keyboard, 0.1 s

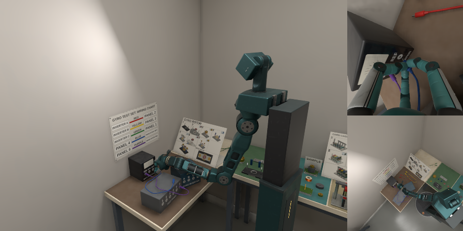R -151 802 1272, -52 72 45, 54 69 -48, 1, tips 0 -2 145, 11 6 149, -11 6 149. Base. Camera 867, -1 31 95, 100 4 0

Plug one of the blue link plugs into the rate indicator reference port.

> a1 w1 z20 thumb 0 -1 0
